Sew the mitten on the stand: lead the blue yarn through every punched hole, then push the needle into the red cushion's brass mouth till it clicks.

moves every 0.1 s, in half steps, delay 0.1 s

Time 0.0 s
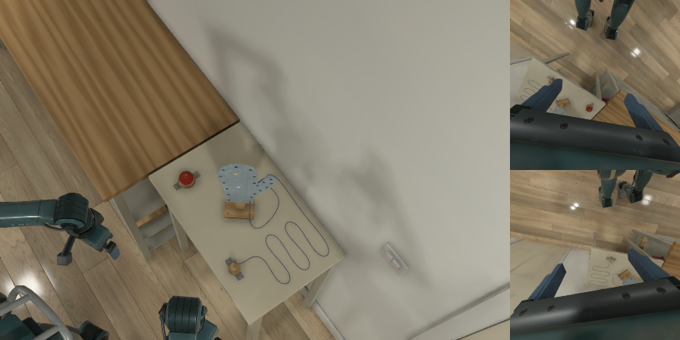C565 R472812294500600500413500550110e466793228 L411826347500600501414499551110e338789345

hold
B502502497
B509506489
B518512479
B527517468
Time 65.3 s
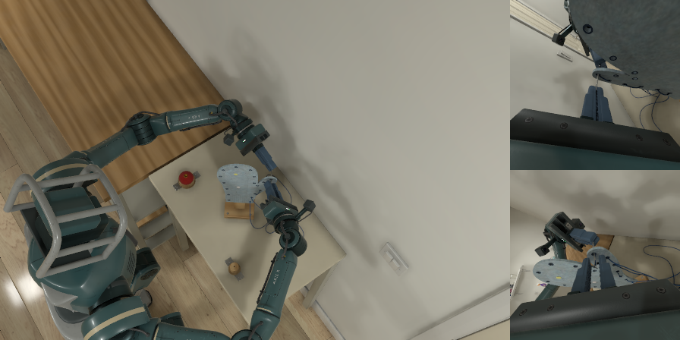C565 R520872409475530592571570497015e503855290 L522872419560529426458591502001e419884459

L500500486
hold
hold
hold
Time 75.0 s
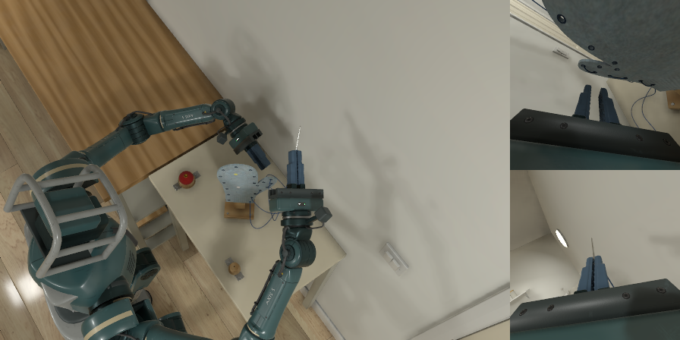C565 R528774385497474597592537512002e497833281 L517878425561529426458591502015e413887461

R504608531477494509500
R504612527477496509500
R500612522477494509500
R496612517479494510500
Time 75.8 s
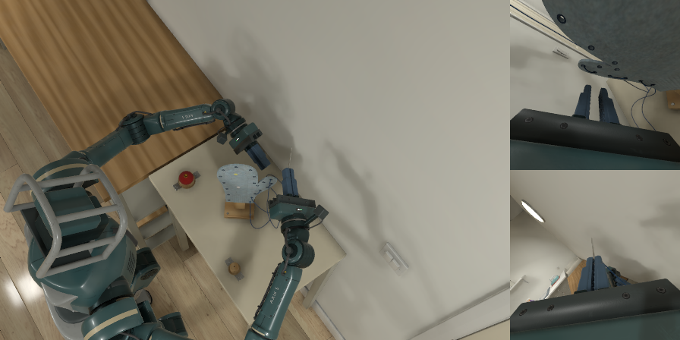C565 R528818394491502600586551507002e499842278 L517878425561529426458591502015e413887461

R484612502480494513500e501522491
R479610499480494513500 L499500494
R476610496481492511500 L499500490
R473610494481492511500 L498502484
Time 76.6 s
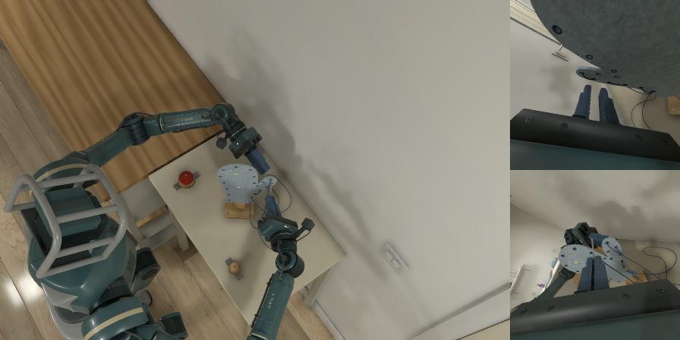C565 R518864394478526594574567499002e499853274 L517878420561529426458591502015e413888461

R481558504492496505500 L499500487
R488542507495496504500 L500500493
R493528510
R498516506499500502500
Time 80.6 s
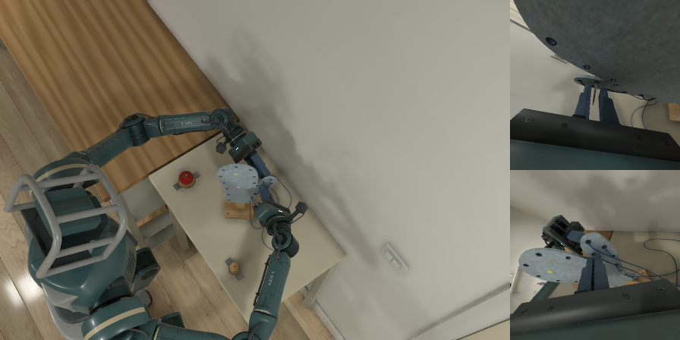C565 R515878409474531591571570496002e503856289 L517878417561529426458591502015e413889461

hold
hold
hold
hold
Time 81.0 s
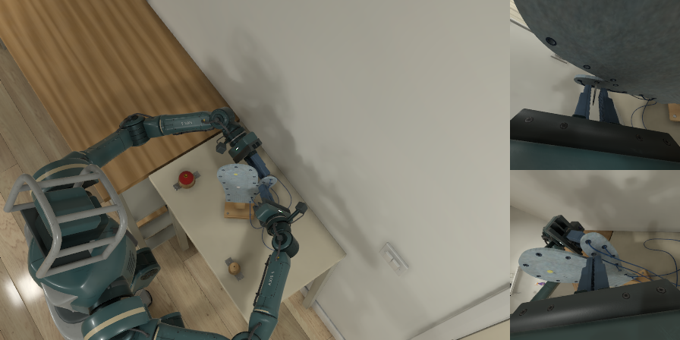C565 R515878409474531591571570496002e503856289 L517878417561529426458591502015e413889461

hold
hold
hold
hold
hold
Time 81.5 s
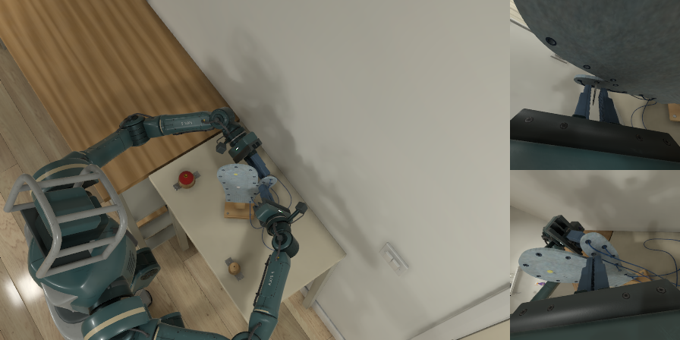C565 R515878409474531591571570496002e503856289 L517878417561529426458591502015e413889461

L500498500499500502485
hold
hold
hold
R500500500500500500513
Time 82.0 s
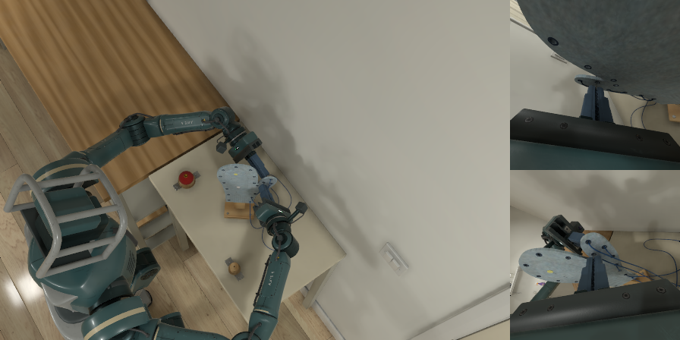C565 R515878409474531591571570496002e503856289 L517878417560529426458591501002e413889461

hold
hold
hold
L501500503
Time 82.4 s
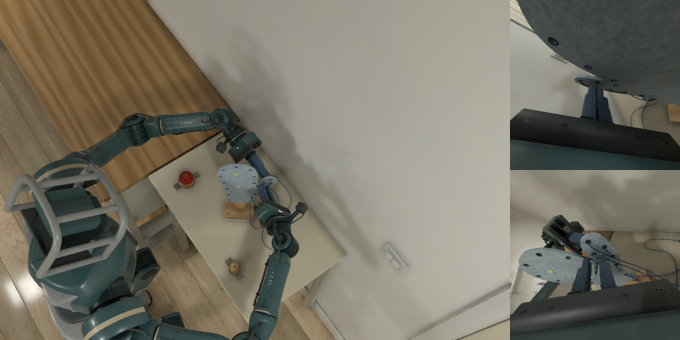C565 R515878409474531591571570496015e503856289 L517878417560529426458591501001e413889461

R499500497 L501500513
R500500493 L501500524
R499500490 L501500539
R498502492 L502500552
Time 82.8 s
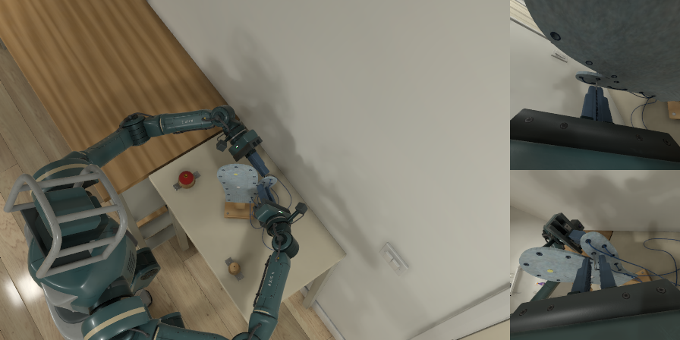C565 R515878408474531591571570496015e502856288 L517878421560529426458591501001e413888461

R497504491 L503498554498498499500
R495508490502500501500 L500500550
R491516492 L496508536500500500500
R485522497 L491516521
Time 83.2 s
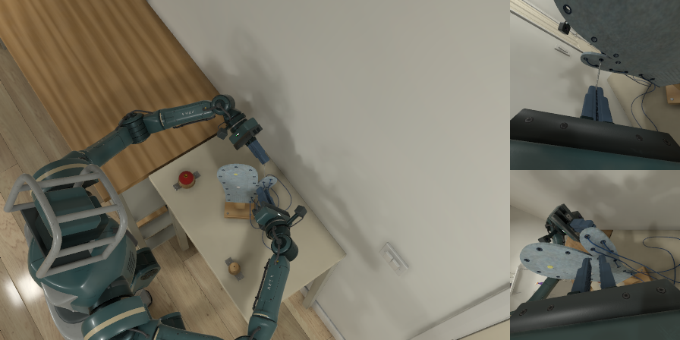C565 R514879406474531592571570496015e502857286 L517878431561529426458591501001e413886462

R482524505 L487524506
R483524511503500499500 L482528498500502500500
R488518514 L483526493
R494510513 L487518494
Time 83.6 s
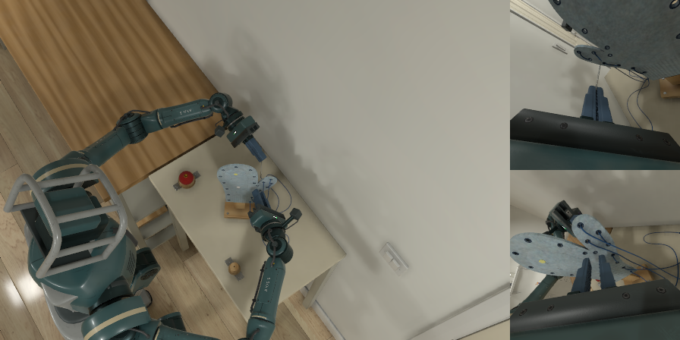C565 R511883407474530592571570497015e502860286 L515882432561529426458591501001e410889463

R499502509500502500500 L493508496
hold
hold
hold
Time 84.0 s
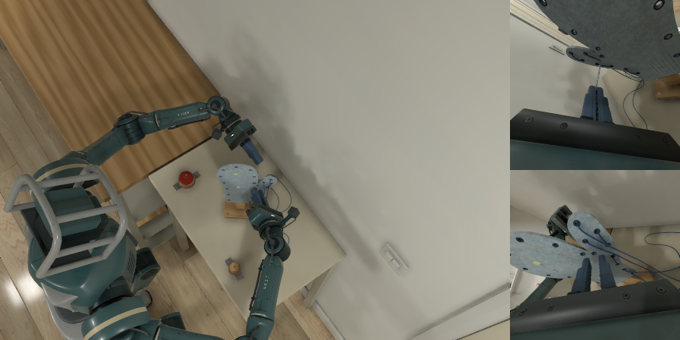C565 R511884409475529592571570497015e502861287 L513885432560529426458591501001e408890463

hold
hold
hold
hold
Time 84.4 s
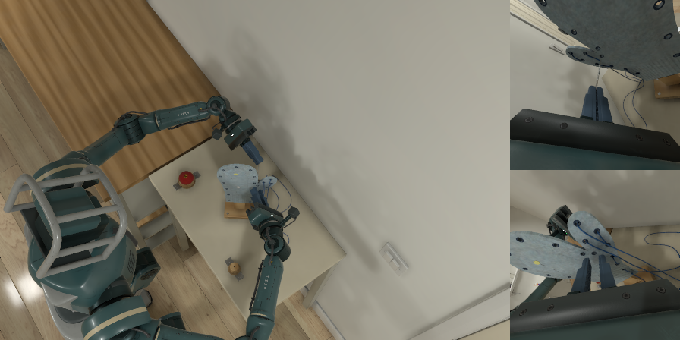C565 R511884409475529592571570497015e502860287 L513885432560529426458591501001e408890463

hold
hold
hold
hold
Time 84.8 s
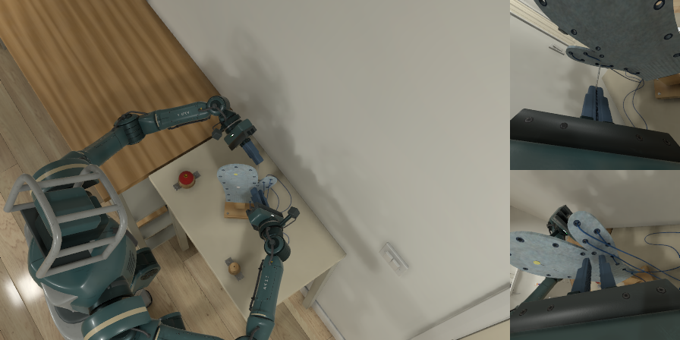C565 R511884409475529592571570497015e502860287 L513885432560529426458591501001e408890463

hold
L501502496
L502502494
R501502503 L500502493
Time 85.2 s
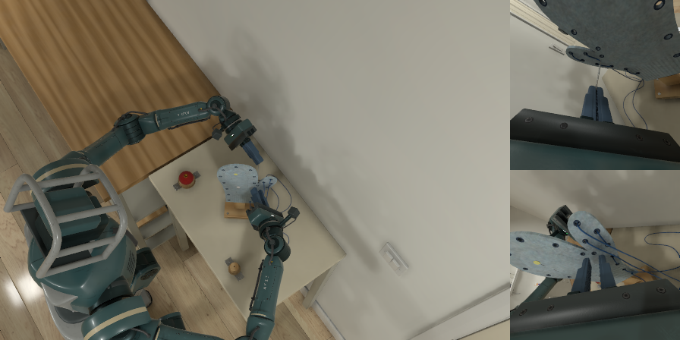C565 R511884409475529592571570497015e502860287 L513885431560529426458591501001e408890463

L500500493
L500502488
L499502483
R499500502 L499500473
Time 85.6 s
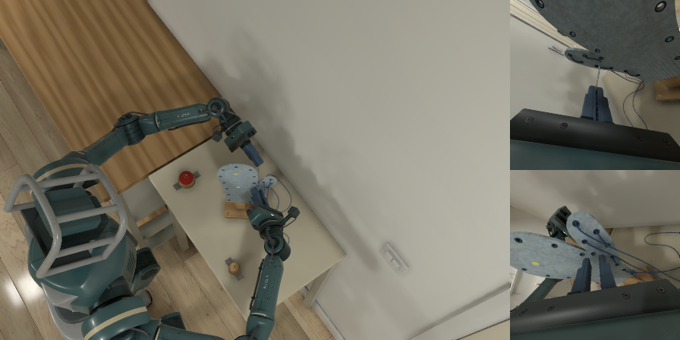C565 R511885409475529592571570497015e502861287 L513885429560529426458591501001e408891462

L499500466
L497500460
L497500460
L499500466
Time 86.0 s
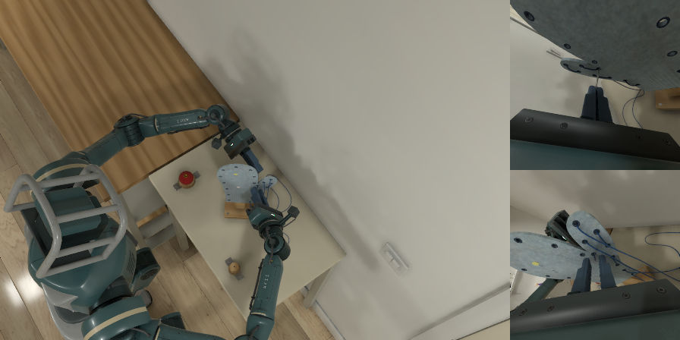C565 R510885409475529592571570497015e502861288 L513885422560529426458591501001e408893462

L498500475
L500500486
hold
L500500500
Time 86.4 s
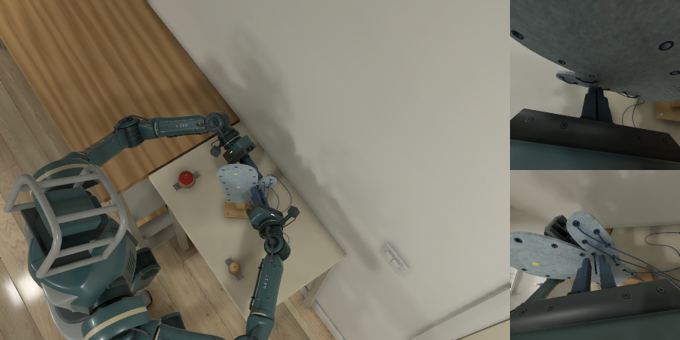C565 R510885409475529592571570497015e502861288 L512885417560529426458591501001e408893461

hold
hold
hold
hold
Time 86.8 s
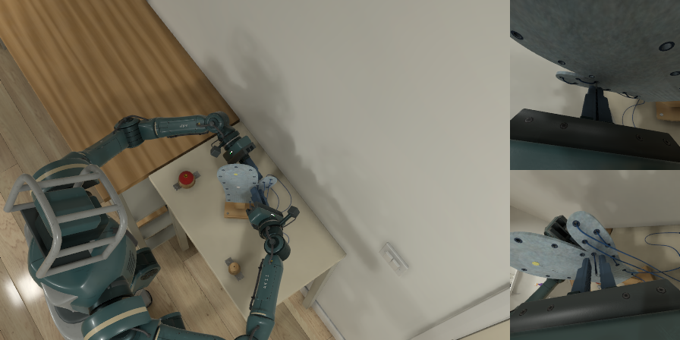C565 R510885409475529592571570497015e502861288 L512885417560529426458591501001e408893461

hold
R501500498
R503500499500500500485
hold
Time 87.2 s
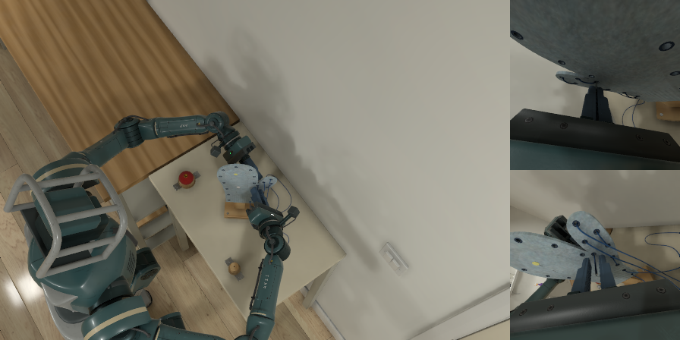C565 R511885409475529592571570497015e502861287 L512885417560529426458591501001e408893461

hold
hold
hold
hold
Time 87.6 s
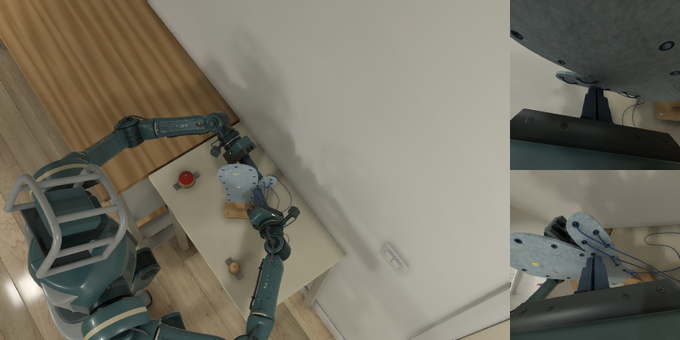C565 R511885409475530592571570496002e502861288 L512885417560529426458591501001e408893461

L500500500500500500514
hold
hold
hold
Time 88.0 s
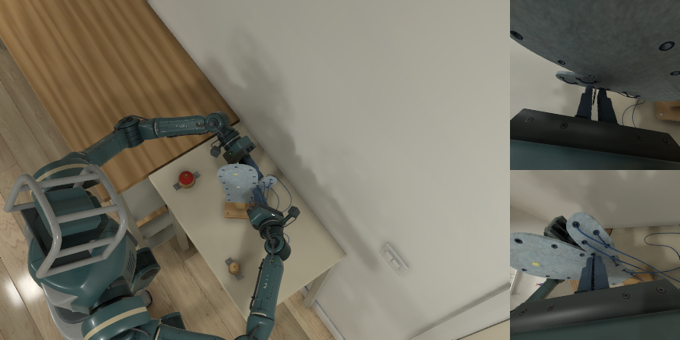C565 R511885409475530592571570497002e502861288 L512885417560529426458591501015e408893461

R499500497
R499500490 L501500503
R498500477 L502500508
R497500460 L500498514
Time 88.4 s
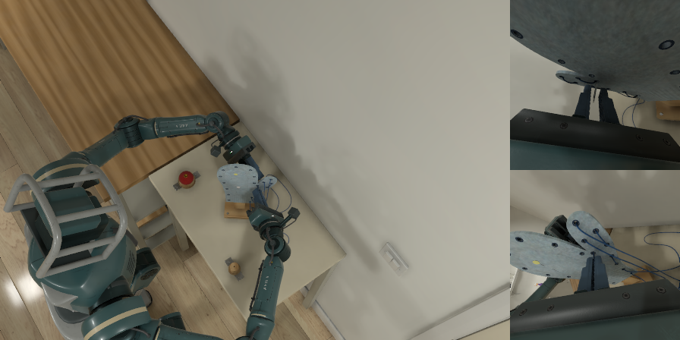C565 R511885408475530592571570497002e502861287 L513885418560529426458591501015e408893461

R498500448 L500498519
R497500446 L498496525
R501494451e486494455 L497492529
R520466455505504496500e487484461 L492486526
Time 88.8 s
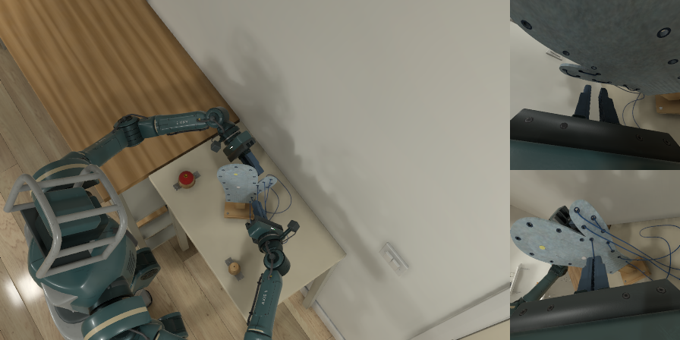C565 R510885398475529592571570496002e500861278 L512885422560529426458591501015e408892462

R540432461510508492500 L490484519
R550410471514510490500 L490482508
R555400478517512489500 L492484502
R553400482518512488500
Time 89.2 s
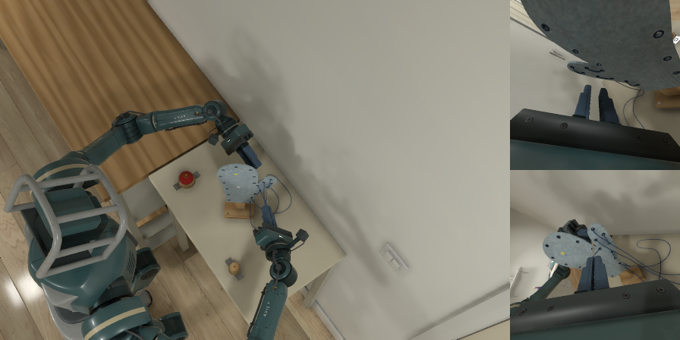C565 R520868390484522596576566498002e497856269 L510881426560529426458591501015e406891464

R548400481518514488500 L498498499
R545398479518514488500
R544394476519512489500
R541392474519512489500e496480492
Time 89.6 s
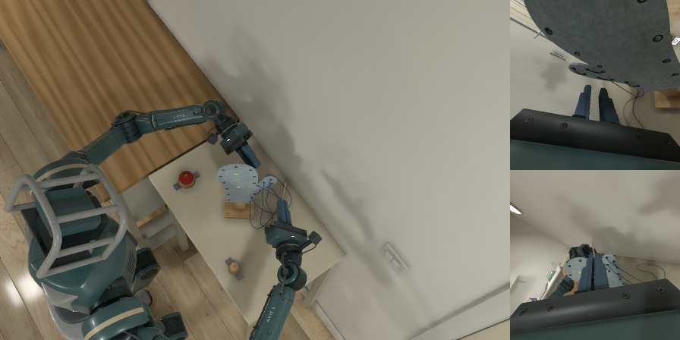C565 R529847386494511599581559498002e496853267 L510881426560529426458591501015e406891464

R536392471519512489500e494474491
R531392468521512490500
R529392464521510490500
R524392463521510490500
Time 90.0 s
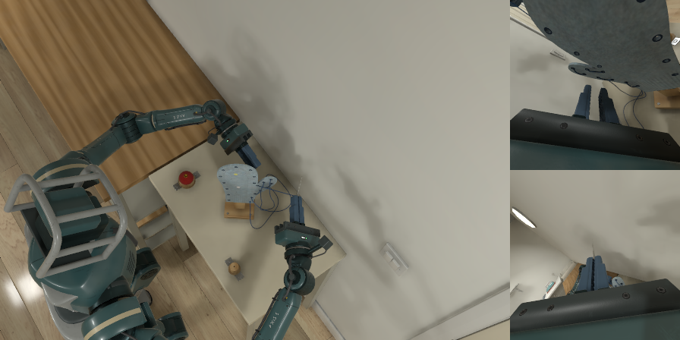C565 R535827380501500600584554499002e495849266 L510881426560529426458591501015e406891464

R519392460521510490500
R516392458520510492500
R514388449523510491500
R511388447523510491500
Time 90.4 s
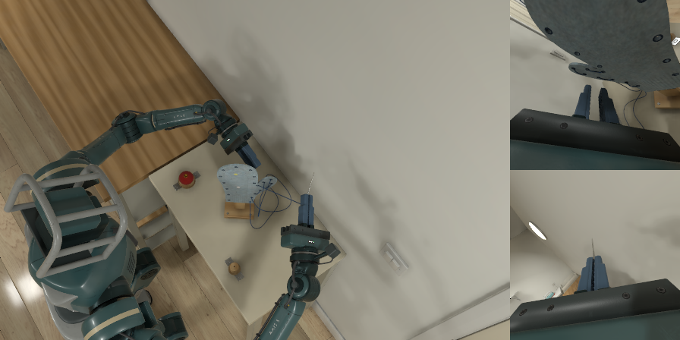C565 R538805373507486599588547501002e494845265 L510881426560529426458591501015e406891464

R512376434525512490500
R507368421528512490500 L499496494503500499500
R500380423525508490500e489478488
R497390431524508492500
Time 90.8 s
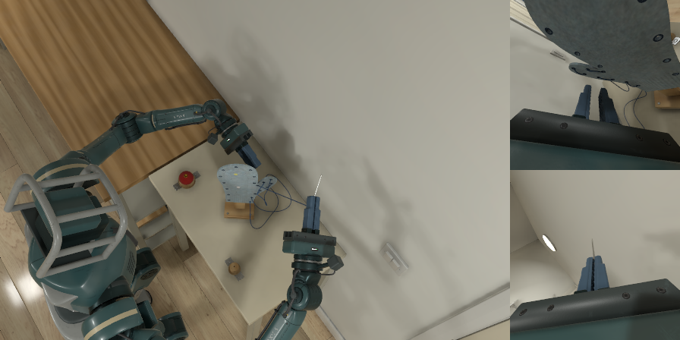C565 R540782360511469595591540502002e492842263 L510880425560530426458591502015e407890464

R493398433523508491500
R489406436523506491500
R487408436523504491500
R482408433522504493500
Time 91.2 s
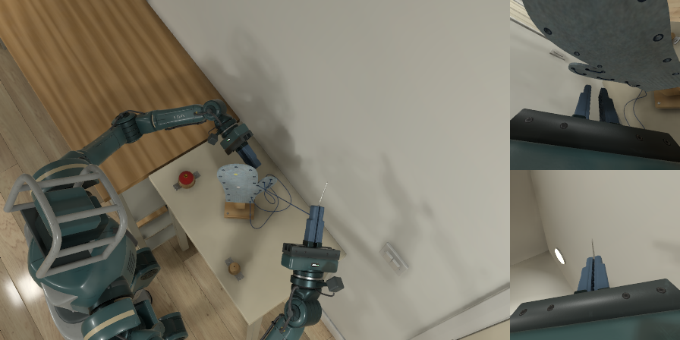C565 R538764348513456589594535504002e491839262 L510881426560530426458591502015e406890464

R478410428522504493500
R476414424523504491500
R476418424523504491500
R474428430520504494500
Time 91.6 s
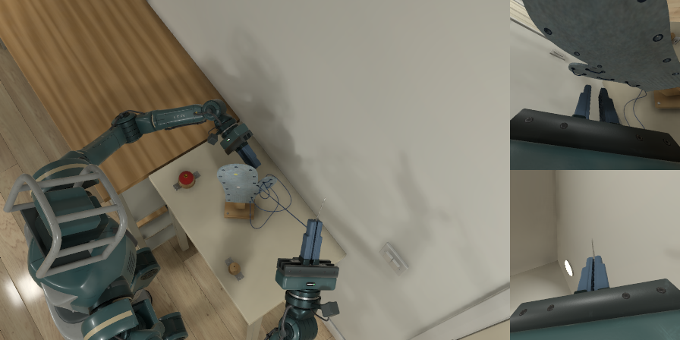C565 R533743331512440579596527506002e489836261 L510881426560530426458591502015e406890464

R477438437518502495500
R479452448515502495500 L498500499
R485466469510500495500
R491488503502498497500
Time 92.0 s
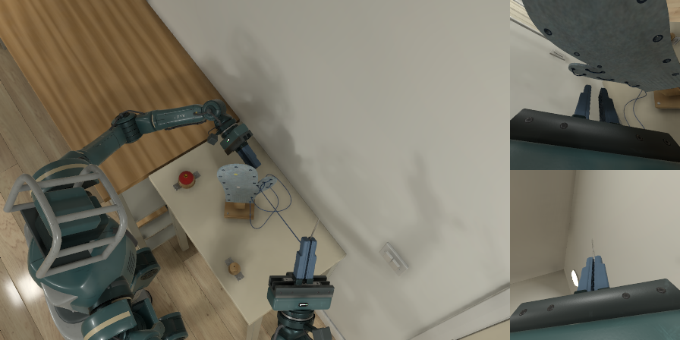C565 R529733321512432572597524507002e488834260 L510881425560530426458591502015e406890464

R493506541494496498500e502490508
R491522576487492501500
R487530597483490501500
R488536607481490500500
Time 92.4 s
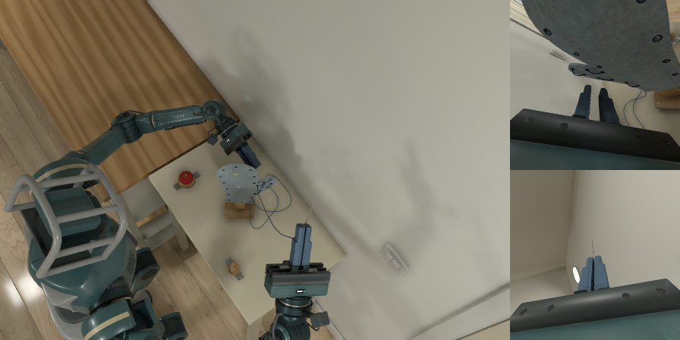C565 R527735330508436576597524510002e489832262 L510881425560530426458591502015e406890464

R486540606481490500500
R483546603481490500500
R481550598478490500500
R483558592478490500500
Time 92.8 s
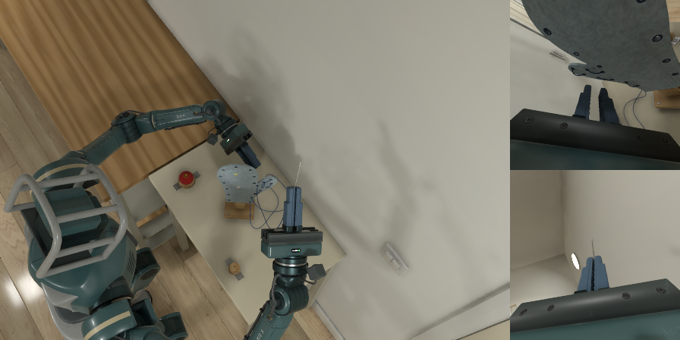C565 R523745355501448586596525514002e492830270 L510881425560530426458591502015e406890464

R484566590479490503500
R488576583479492503500
R491582576479492503500
R496590569476492504500e507506512
